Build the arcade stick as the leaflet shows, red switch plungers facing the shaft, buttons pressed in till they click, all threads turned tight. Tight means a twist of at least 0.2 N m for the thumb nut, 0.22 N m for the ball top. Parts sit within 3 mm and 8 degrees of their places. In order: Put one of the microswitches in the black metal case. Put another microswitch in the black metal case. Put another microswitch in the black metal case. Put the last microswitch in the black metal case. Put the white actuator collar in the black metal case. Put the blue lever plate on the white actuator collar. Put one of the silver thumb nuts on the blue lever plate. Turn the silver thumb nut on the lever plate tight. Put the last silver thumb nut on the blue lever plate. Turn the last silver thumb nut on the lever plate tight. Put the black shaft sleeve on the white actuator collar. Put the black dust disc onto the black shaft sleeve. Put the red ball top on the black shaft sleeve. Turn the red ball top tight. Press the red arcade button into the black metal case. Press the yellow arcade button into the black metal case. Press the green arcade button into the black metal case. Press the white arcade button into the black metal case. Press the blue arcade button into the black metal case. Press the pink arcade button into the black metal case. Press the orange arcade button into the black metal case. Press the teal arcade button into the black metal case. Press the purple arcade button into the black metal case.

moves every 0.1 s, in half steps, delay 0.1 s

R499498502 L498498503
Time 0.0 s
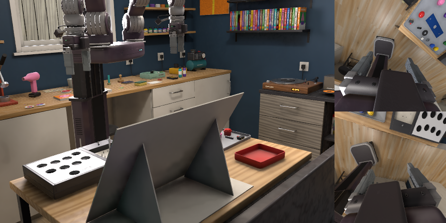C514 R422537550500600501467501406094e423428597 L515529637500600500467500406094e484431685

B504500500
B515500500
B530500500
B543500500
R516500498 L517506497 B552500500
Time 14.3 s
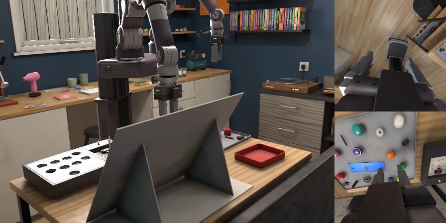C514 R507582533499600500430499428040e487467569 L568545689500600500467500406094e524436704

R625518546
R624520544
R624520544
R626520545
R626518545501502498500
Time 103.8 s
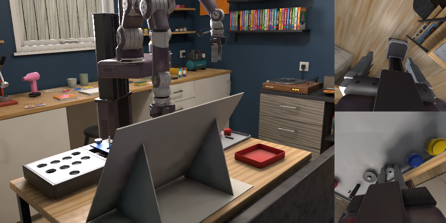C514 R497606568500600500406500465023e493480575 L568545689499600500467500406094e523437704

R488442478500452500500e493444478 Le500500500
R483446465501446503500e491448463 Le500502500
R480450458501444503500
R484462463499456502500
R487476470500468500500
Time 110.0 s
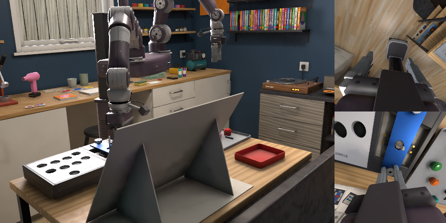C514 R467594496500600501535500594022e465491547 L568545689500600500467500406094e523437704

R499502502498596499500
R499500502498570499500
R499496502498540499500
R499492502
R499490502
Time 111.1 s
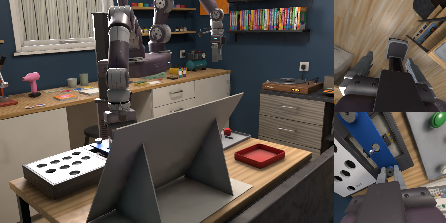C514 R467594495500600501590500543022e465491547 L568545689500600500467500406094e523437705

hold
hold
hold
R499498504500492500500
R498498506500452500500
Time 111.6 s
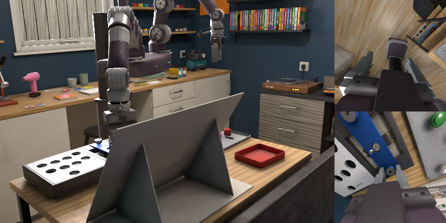C514 R467594495500600500590500543032e465491547 L568545689500600500467500406094e523437704

R498498506500408500500
R499498504500384500500
R501498503500380500500
R499498502499380502500
R498498503499380502500
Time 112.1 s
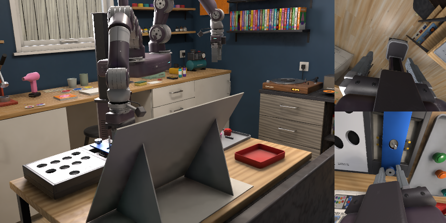C514 R467594496500600500534500594032e465491547 L568545689500600500467500406094e523437704

R498496503500380500500
R499496502500380500500
R499496502500378500500
R501498503502378501500
R498498503501380503500
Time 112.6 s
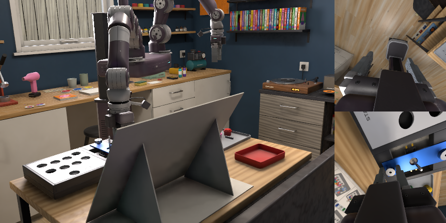C514 R467594496500600500431500573032e465490548 L568545689500600500467500406094e523437704

R498498503499380502500
R499496502500380500500
R501498503500380500500
R499498502499380502500
R499498502499380502500
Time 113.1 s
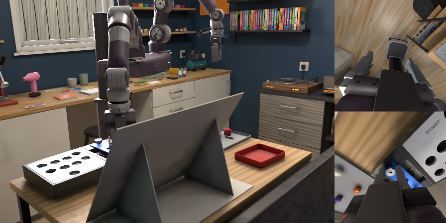C514 R467594496500600500404500472032e465490548 L568545689500600500467500406094e523437704

R499496502501380503500
R499496504501380503500
R499498504500380500500
R499498502500380500500
R499498502500380500500
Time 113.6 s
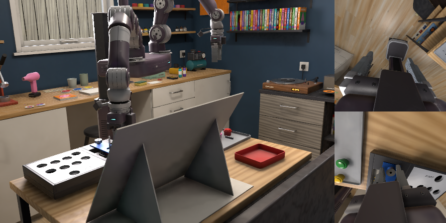C514 R467594496500600500481500402032e465490548 L568545689499600500467500406094e523437704

R499498502499378502500
R499496502499378502500
R499496502499384502500
R499496502500404500500
R499498502500430500468
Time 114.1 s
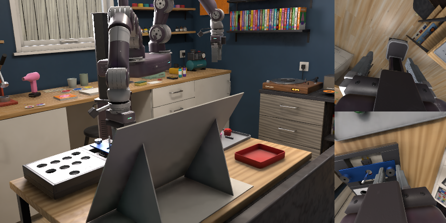C514 R467594496500600500579500438032e465491548 L568545689500600500467500406094e523437704

R498498503500462500500
hold
hold
hold
hold
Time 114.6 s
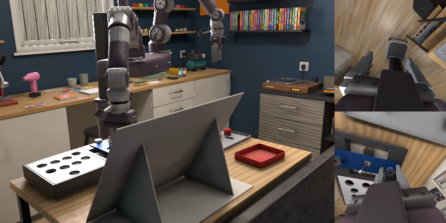C514 R467594496500600500594500467030e465491548 L568545689500600500467500406094e523437704

hold
hold
R499498502498508499500
R499498502498548499500
R499498502500594500500
R499498502499616497500
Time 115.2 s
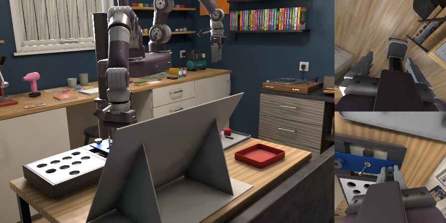C514 R467594496500600500589500454022e465491548 L568545689499600500467500406094e523437704

R499498502499620497500
R499498502499620497500
R499498502498620499500
R499498502498620499500
R501498503499622497500
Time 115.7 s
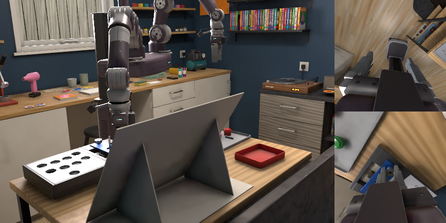C514 R467594496500600500502500400022e465491548 L568545689499600500467500406094e523437704

R501498503499622497500
R501498503498620499500
R499498504498620499500
R499498504499620497500
R499498504499620497500
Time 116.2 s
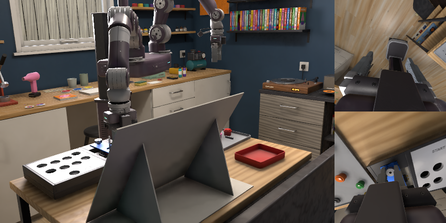C514 R467594496500600500417500444022e465491548 L568545689500600500467500406094e523437704

R499498504499620497500
R499498504499620497500
R499498504499620497500
R501498503499622497500
R501498503499622497500
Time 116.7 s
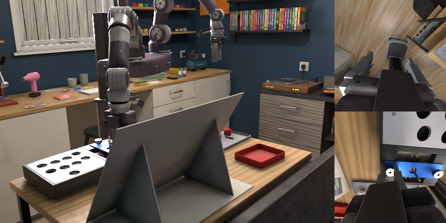C514 R467595496499600500418499557022e465491548 L568545689500600500467500406094e523437704

R501498503499620497500
R501498503499620497500
R501498503499620497500
R501498503498620499500
R501498503498620499500
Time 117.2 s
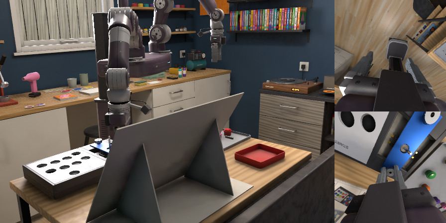C514 R467595496499600501514499599022e465492548 L568545689500600500467500406094e523437704

R501498503497618498500
R501498503498598499500
R501498503498570499500
R501498503498538499500
hold
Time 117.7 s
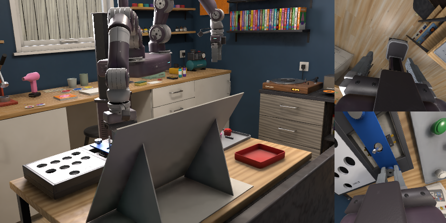C514 R467595496500600500588500548022e465491548 L568545689500600500467500406094e523437704

hold
hold
R501498503500500500510
hold
hold
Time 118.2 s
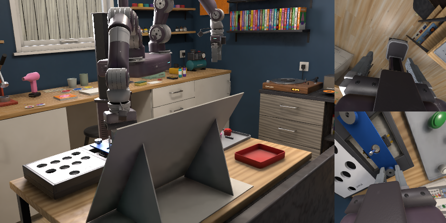C514 R467595496500600501590500543032e465491548 L568545689500600500467500406094e523437704

hold
R499498502498472499500
R499498502500426500500
R499496502500392500500
R499496502500382500500
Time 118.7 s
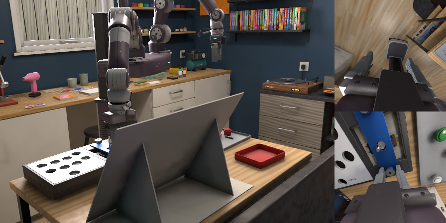C514 R467595496500600501571500571032e465492548 L568545689500600500467500406094e523437704

R498498503499380502500
R498498503499380502500
R499496502500380500500
R499496502500380500500
R499498502500380500500
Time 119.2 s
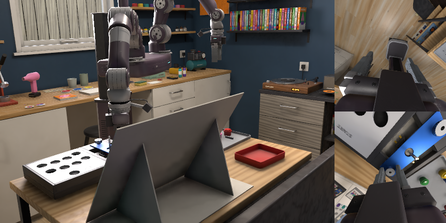C514 R467595496500600500469500595032e465491548 L568545689499600500467500406094e523437704

R499498502500380500500
R499498502499378502500
R499496502499378502500
R501496503501380503500
R498498503502380501500
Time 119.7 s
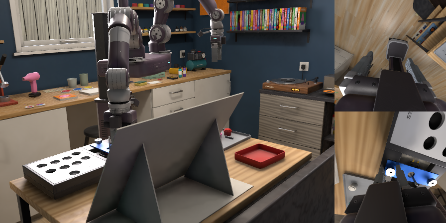C514 R467595496500600500401500515032e465491548 L568545689500600500467500406094e523437704

R498498503500380500500
R499498502500380500500
R501496503499380502500
R501498503499380502500
R499496502499380502500
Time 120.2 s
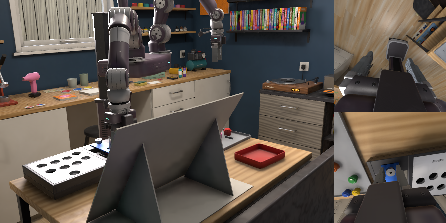C514 R467595496500600500441500419032e465492548 L568545689500600500467500406094e523437704

R499498502499380502500
R499498502500380500500
R498498503500380500500
R498496503499380502500
R499496502499380502500
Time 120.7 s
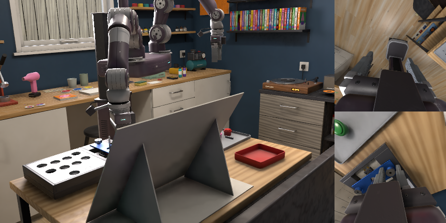C514 R467595496501600500545500411032e464492548 L568545689500600500467500406094e523437704

R501498503499392502500
R498498503500416500500
R498498503500446500468
R499498502500476500500
hold
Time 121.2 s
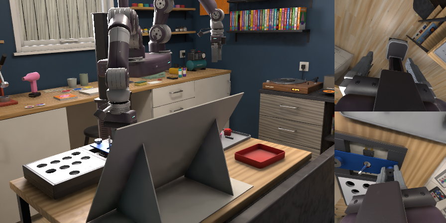C514 R467595496500600500594500466022e464492548 L568545689500600500467500406094e523437704

hold
R501498503500526500500
R501498503500574500500
R501498503500608500500
R501498503500620500500
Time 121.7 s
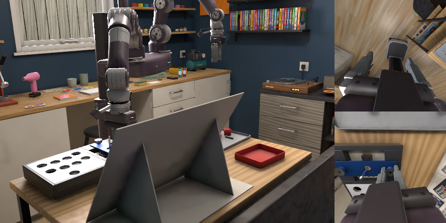C514 R467595496500600500578500437022e465492549 L568545689500600500467500406094e523437704

R501498503499620497500
R501498503499620497500
R501498503499620497500
R501498503498620499500
R501498503498620499500
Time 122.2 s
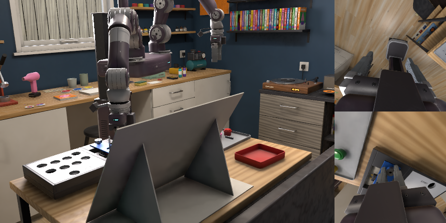C514 R467595496500600500479500402022e465492549 L568545689500600500467500406094e523437704

R501498503499620497500
R501498503499622497500
R501498503499622497500
R501498503499620497500
R501498503499620497500
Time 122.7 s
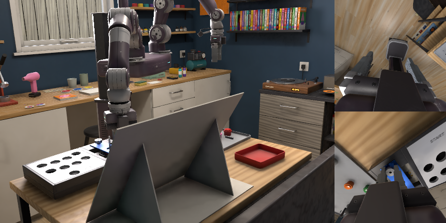C514 R467595496499600500403499474022e465492549 L568545689500600500467500406094e523437704

R501498503499620497500
R501498503499620497500
R501498503499620497500
R501498503499620497500
R501498503497622498500
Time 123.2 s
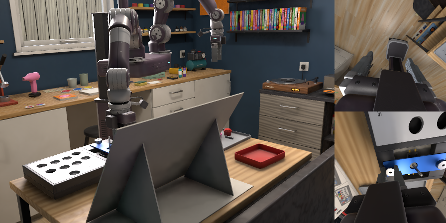C514 R467595496499600501433499574022e465492549 L568545689500600500467500406094e523437704

R501498503497622498500
R501498503498620499500
R501498503499620497500
R501498503498620499500e499494494 Le500502500
R501498503498620499500
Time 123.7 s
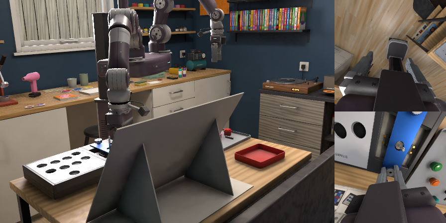C514 R467595496499600501536499593022e465492549 L568545689500600500467500406094e523437704

R501498503498608499500
R501498503498584499500
R501498503498554499500
R501498503498524499500
hold
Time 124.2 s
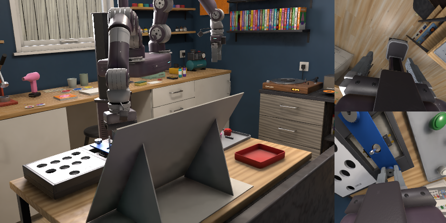C514 R467595496500600501590500544022e465492548 L568545689500600500467500406094e523437705

hold
R501498503498500499510
hold
hold
hold
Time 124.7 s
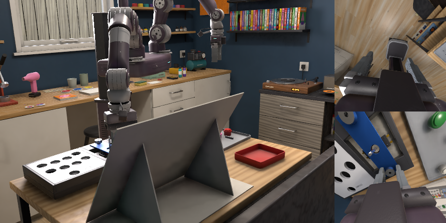C514 R467595496500600500590500543032e465491548 L568545689500600500467500406094e523437705

R497498501500492500500
R499498502500450500500
R499498502500406500500
R499496502499384502500
R498498503499380502500
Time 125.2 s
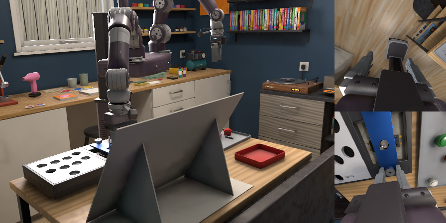C514 R467595496500600500563500578032e465492548 L568545689500600500467500406094e523437705

R499498504500380500500
R499498502500380500500
R499496502500380500500
R499496502499380502500
R499496502499378502500
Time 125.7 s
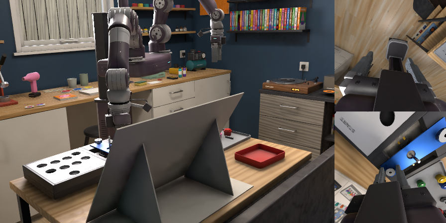C514 R467595496500600500459500591032e465492548 L568545689500600500467500406094e523437705

R499498502501378503500
R498498503502380501500
R499498504502380501500
R499498502500380500500
R499496502499380502500
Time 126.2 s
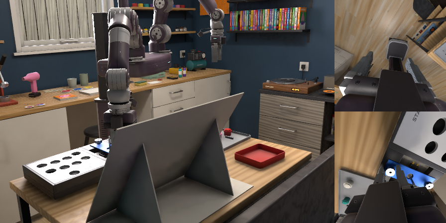C514 R467595496500600500400500504032e465492548 L568545689500600500467500406094e523437705

R498496503499380502500
R501498503500380500500
R499498502500380500500
R499498502499380502500
R499496502499380502500
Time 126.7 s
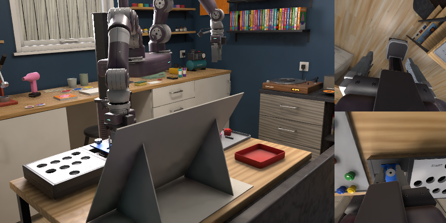C514 R467595496500600500450500413032e464492548 L568545689499600500467500406094e523437705

R501496503499380502500
R499496502499380502500
R498498503499380502500
R498498503500378500500
R499498502500382500500
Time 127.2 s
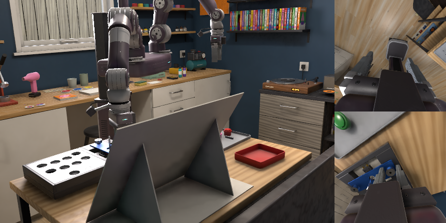C514 R467595496500600500555500416032e465492548 L568545689499600500467500406094e523437705

R499498502499404502500
R501498503499430502468
R501496503500462500500
hold
hold
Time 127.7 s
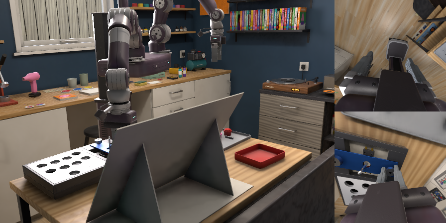C514 R467595496500600500594500467022e465492548 L568545689500600500467500406094e523437705

R501498503500510500500
R501498503500550500500
R501498503500594500500
R501498503501616498500
R501498503499620497500
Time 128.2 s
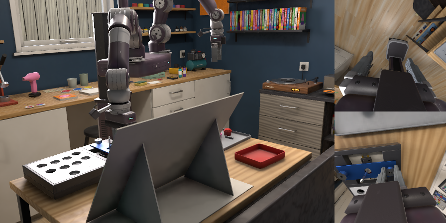C514 R467595496500600500571500429022e465492548 L568545689500600500467500406094e523437705

R501498503499622497500
R501498503499620497500
R501498503499620497500
R501498503498620499500
R501498503498622499500
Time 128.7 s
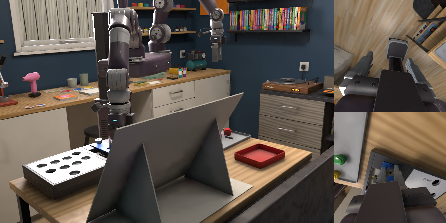C514 R467595496500600500469500405022e465492548 L568545689500600500467500406094e523437705

R501498503499622497500
R501498503499620497500
R501498503498620499500
R501498503498620499500
R501498503499620497500
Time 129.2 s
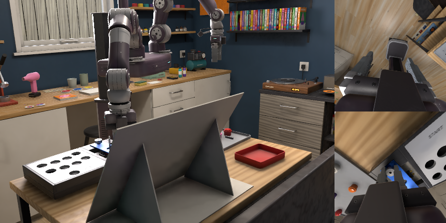C514 R467595496499600500401499485022e465492549 L568545689500600500467500406094e523437705

R501498503499620497500
R501498503499622497500
R501498503498622499500
R501498503497620498500
R501498503497620498500
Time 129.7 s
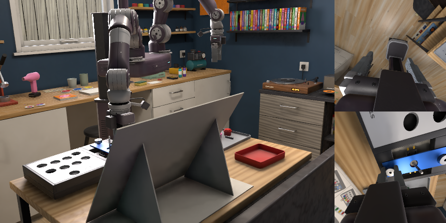C514 R467595496499600501442499581022e465493548 L568545689500600500467500406094e523437705

R501498503498620499500
R501498503499620497500
R501498503497620498500
R501498503498622499500
R501498503498618499500
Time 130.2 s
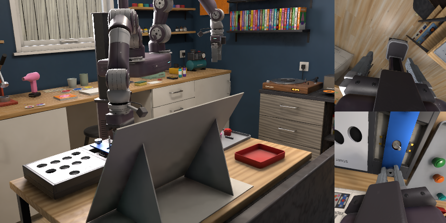C514 R467595496499600501545500589022e465493549 L568545689500600500467500406094e523437705

R501498503498596499500
R501498503498570499500
R501498503498538499500
hold
hold
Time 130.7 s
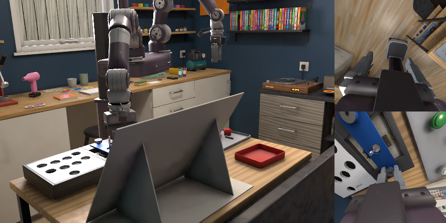C514 R467595496499600501590500543022e465493549 L568545689500600500467500406094e523437705

R501498503498500499510
hold
hold
hold
R499496502500492500500
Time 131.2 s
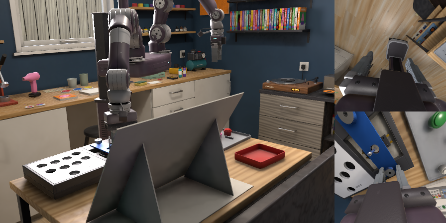C514 R467595496500600500590500543032e465492549 L568545689499600500467500406094e523437705

R499498502500454500500
R499498502500412500500e499496494 Le500502500
R498498503500392500500
R498498503500388500500
R499498502499388502500
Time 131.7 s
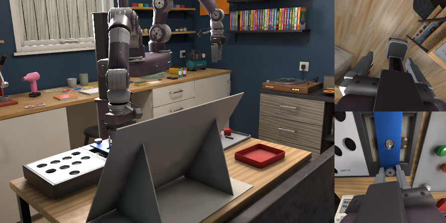C514 R467595496500600500548500588032e465492548 L568545689499600500467500406094e523437705

R499496502499388502500
R499496502500388500500
R499498502500388500500
R499498502500388500500
R501498503499388502500
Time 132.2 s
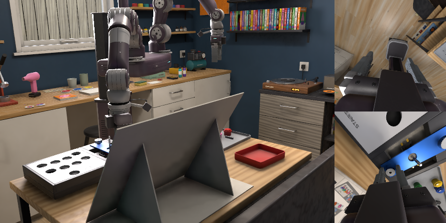C514 R467595496500600500450500587032e465492548 L568545689500600500467500406094e523437705

R498496503499388502500
R498496503501388503500
R498498503502388501500
R501498503502388501500
R499498502500388500500
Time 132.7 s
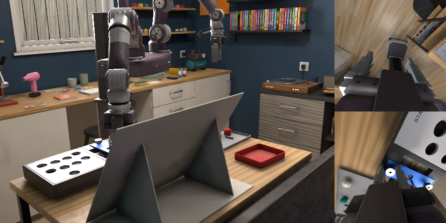C514 R467595496500600500400500502032e465492548 L568545689499600500467500406094e523437705

R499498502499388502500
R499498502499388502500
R501496503500388500500
R499496502500388500500
R499496502499388502500
